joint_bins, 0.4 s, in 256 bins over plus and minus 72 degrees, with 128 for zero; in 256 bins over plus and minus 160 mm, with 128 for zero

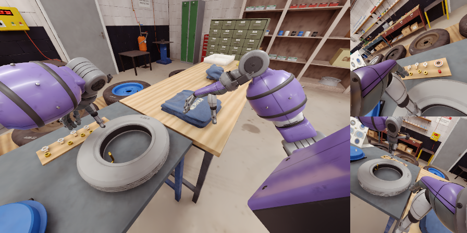R joints 43 58 22 120 87 -95 7, 420 -316 165, -9 22 -97, 92 40 0, 96, tips 15 -12 123, 21 106 124, 4 106 125, -13 107 122. L joints 124 7 -89 66 56 -103 104, 646 44 132, -1 0 -100, -64 -77 1, 92, tips 15 8 124, 21 -98 126, 4 -101 125, -12 -102 122. Torso joints 345. Base. Head -34 38. Camera 181 -48 436, 65 -43 -62, -55 -83 0

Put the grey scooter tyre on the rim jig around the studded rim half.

157 122 93 130 123 130 126 255 128 128 128 128 128 128 128 128 128 128 128 128 128 128 128 128 128 128 128 246 128 128 128 128 128 128 128 128 128 128 128 128 127 128 128 128 128 128
